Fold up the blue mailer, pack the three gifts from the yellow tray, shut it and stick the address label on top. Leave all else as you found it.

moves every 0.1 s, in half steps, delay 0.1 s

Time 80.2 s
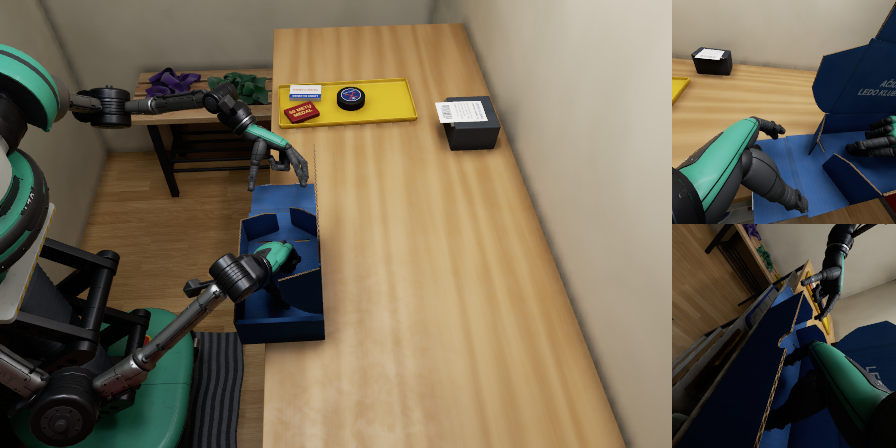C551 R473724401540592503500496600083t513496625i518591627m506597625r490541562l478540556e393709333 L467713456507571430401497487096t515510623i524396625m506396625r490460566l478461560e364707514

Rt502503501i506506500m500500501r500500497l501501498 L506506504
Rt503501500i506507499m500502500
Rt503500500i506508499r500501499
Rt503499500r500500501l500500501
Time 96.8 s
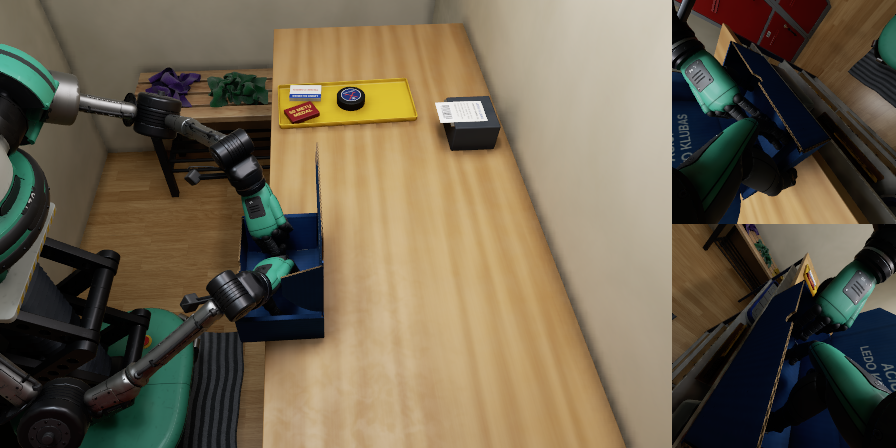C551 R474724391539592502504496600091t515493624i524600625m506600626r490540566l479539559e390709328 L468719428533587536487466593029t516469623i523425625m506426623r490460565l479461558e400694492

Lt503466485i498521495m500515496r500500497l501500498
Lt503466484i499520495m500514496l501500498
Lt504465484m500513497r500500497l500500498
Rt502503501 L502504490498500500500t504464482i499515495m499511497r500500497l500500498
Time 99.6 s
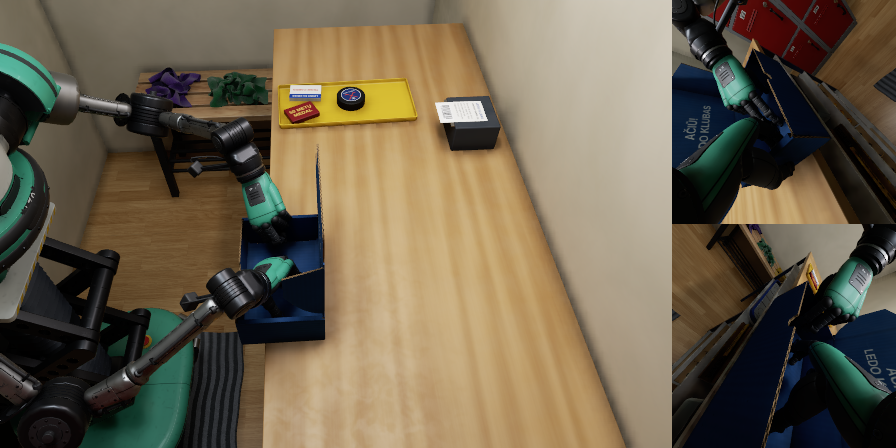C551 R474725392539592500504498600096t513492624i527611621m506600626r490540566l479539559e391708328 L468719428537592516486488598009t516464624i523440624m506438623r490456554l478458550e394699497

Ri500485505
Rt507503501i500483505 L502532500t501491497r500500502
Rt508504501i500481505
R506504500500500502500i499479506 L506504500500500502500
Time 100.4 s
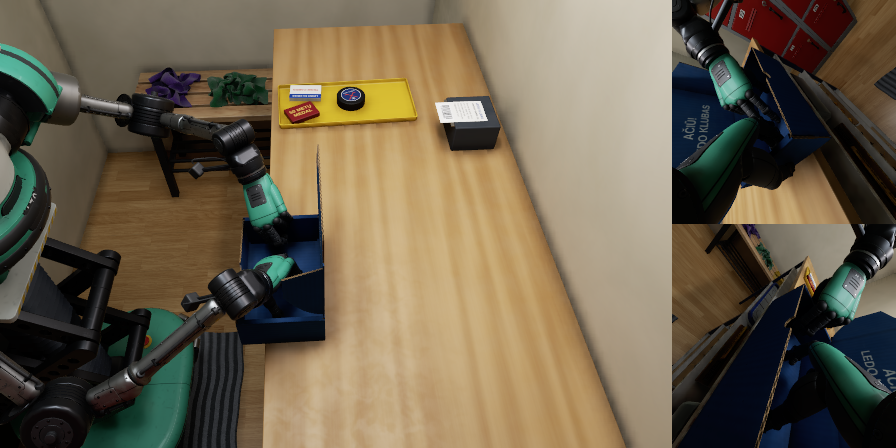C551 R474724392538592502503496600089t519494625i524596627m506600626r490540566l479539559e391708328 L469719428537591517486488598011t516463624i523438625m506437624r490456555l478458550e394699497

Ri500491501
Rt500503501i500493501 L502508498t500492498
Rt500503500i500494500 L500522498
Rt499502500i500495500 L496534498498500504500
Rt499501500i501496500 L496538498500500506500
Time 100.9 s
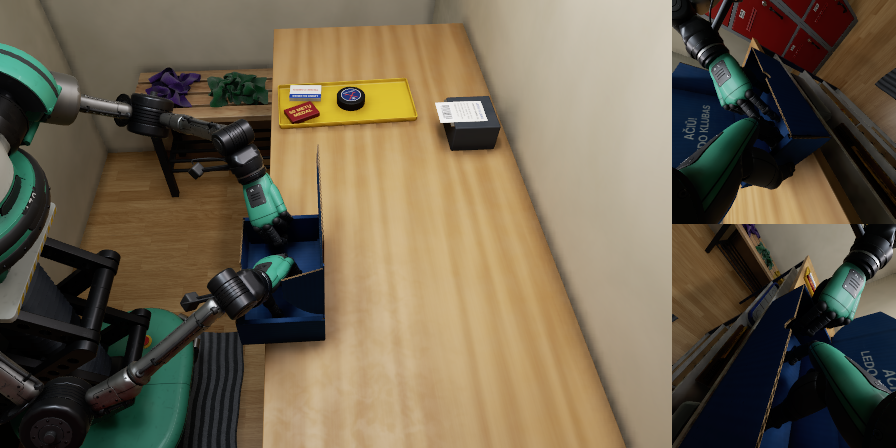C551 R474723392538592502503496600088t518495625i523595627m506600626r490540566l479539559e391708328 L469719428538591516486488598011t516464624i523438625m506437624r490456554l478458550e393699497

Rt498501500i501498501
Rt498500500i501499501
Ri501499500
Rt498499500i502500500
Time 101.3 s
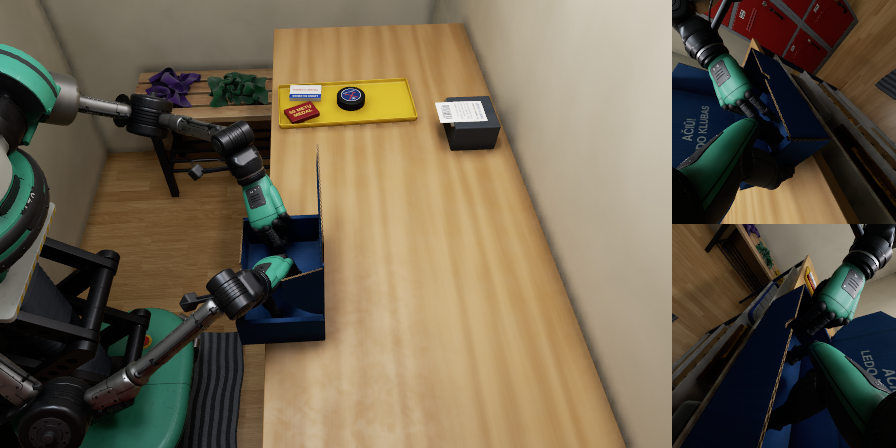C551 R474724392538592502503496600087t516495625i523595627m506600626r490540566l479539559e391708328 L469720428537591516486488598013t514465625i523438625m506437624r490457554l478458550e394699497

Rt499498500i502501500
Ri502502500
Ri502503499
Ri502503499
Ri502504499
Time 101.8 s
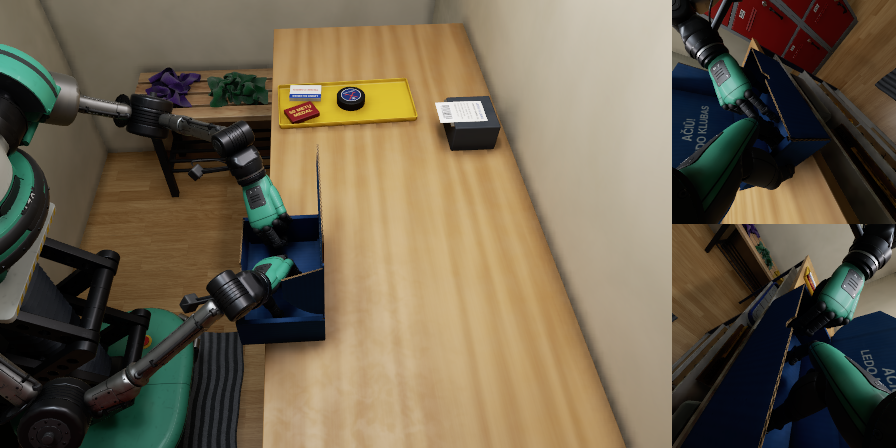C551 R474724391538592502503496600090t515493625i523597626m506600626r490540566l479539559e391708328 L469720428537591516486488598013t514466625i523438625m506437624r490457554l478458550e394699497

Ri502504499
Ri502505499
hold
Ri502504499
Ri502503499
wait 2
Rt500500499
hold
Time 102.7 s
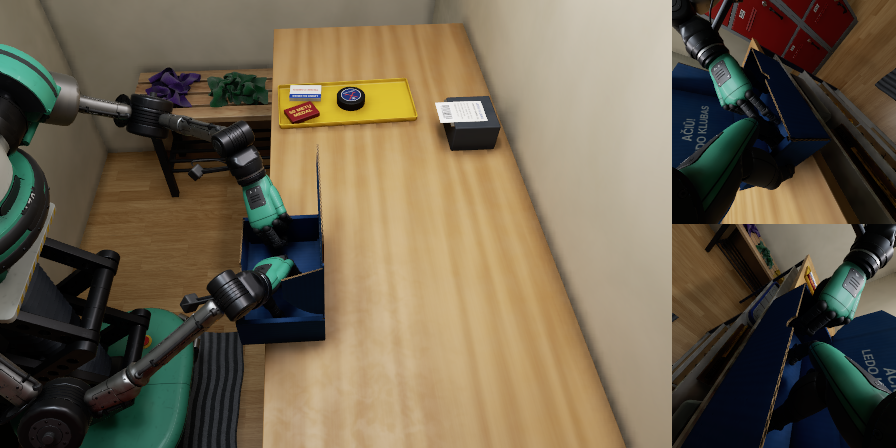C551 R474724391538592502503497600092t515493625i524601625m506600626r490540566l479539559e391708328 L469720428537591516486488598013t514466625i523438625m506437624r490457554l478458550e394699497

hold
Ri503501500
hold
Rt500500501
Ri502501500
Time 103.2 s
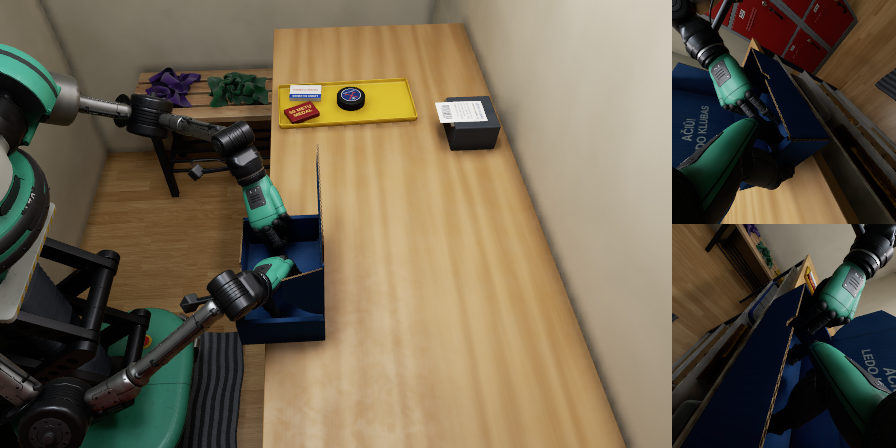C551 R474724391538592502503496600093t515493624i524601625m506600626r490540566l479539559e391708328 L469720428537591516486488598013t514466625i523438625m506437624r490457554l478458550e394699497

hold
Lr500500502
L500518502t501491498r500500503l500501501
Ri502500500 L502492502500502504500t501496499m500500501r500501503l501503503
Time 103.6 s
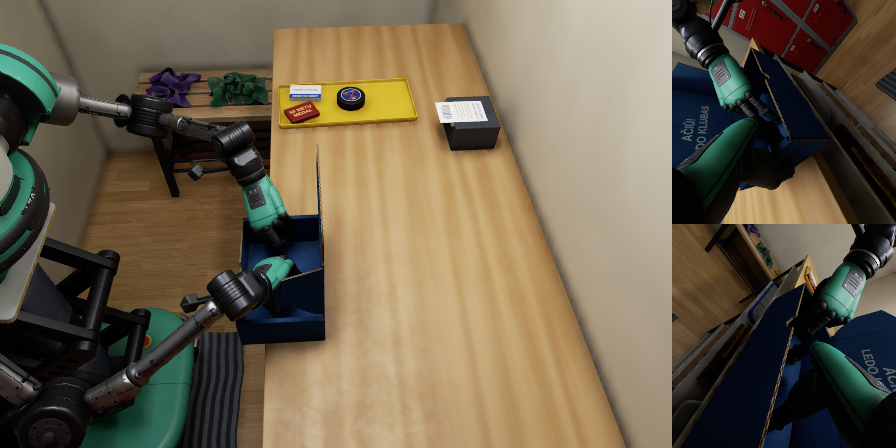C551 R474724391538592502503496600093t515493625i524601625m506600626r490540566l479539559e391708328 L468720428536592517486488598013t514465625i523438625m506437624r489457554l478458550e394699497

L502458500494506498500t501507500i501494501m500496502r501502507l501502505
L500424500484512489500t501507500i501496501m500498502r500502507l501502508
L498414510481518485500t500509500i501495501m500496501
Rt501501499i501499500 L501428522483522481500t500506500i500497500m500497500
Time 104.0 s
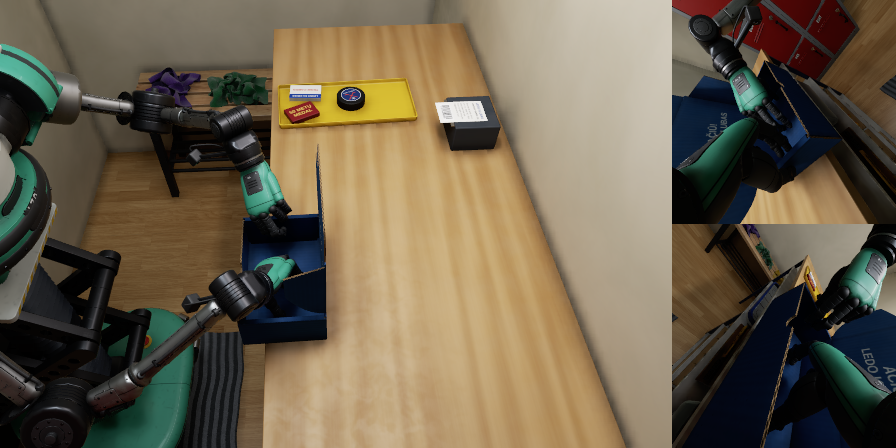C551 R474724392538592502503496600093t514493625i524602625m506600626r490540566l479539559e391708328 L468707428542590506494496600022t515471625i524434625m506434626r490459562l478461558e394696500

L507444534489524478500t500505500i500496500m500496500r500500502
Ri501498500 L512458545495526478500t500504500i500495500m500495500r500500502l501500501
L516466547497528476500t500503500
R500510500498500500500i501497501 L520470543497528476500t500504500i500496500m500496500r500500502
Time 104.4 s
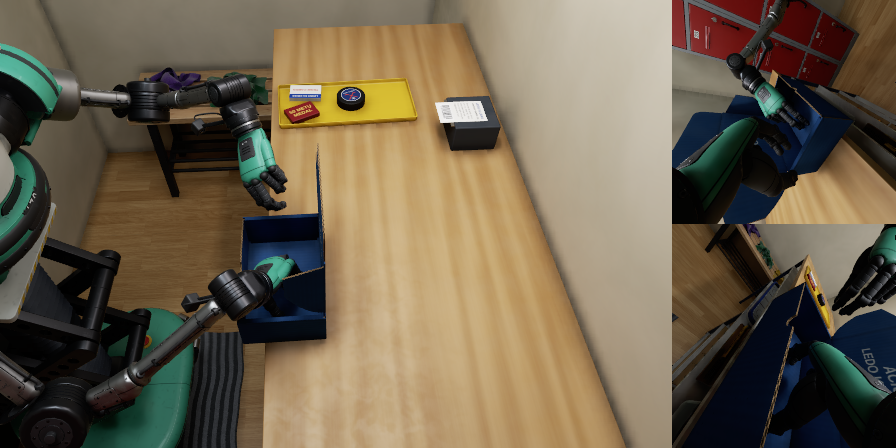C551 R474724392538592502503497600093t514493623i524603624m506600626r490540566l479539559e391708328 L471696436557582491513501599033t515477625i524429626m506429626r490459564l479461559e391694506

Rt502501501i500496501 L525476537495528476500t500504500i500497500m500497500
L531480531495528478500t500504500i500496500m500496500
Ri500495501 L539486526493528478500t500504500m500496500r500501501
L547490518493528478500t500503500i500496500m500496500
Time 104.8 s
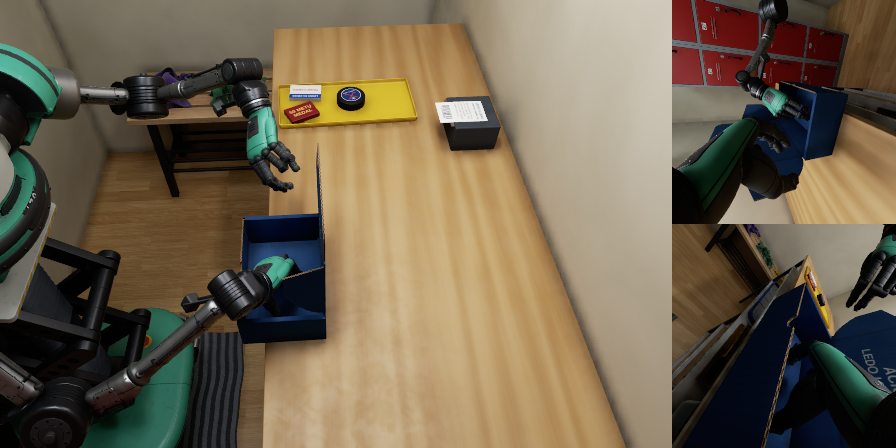C551 R474724392539592502503496600093t514493624i524602625m506600626r490540566l479539559e391709328 L478691442566570474534502594042t515481625i524425626m506424626r490459565l479461560e391694507

L551494514493528480500t500504500i500496500m500497500
Ri501495502 L552496510493530480500i500496500m500496500
L543498486493528480500t500505500i500496500
L530500451493526484500t500509500i500492500m500492500
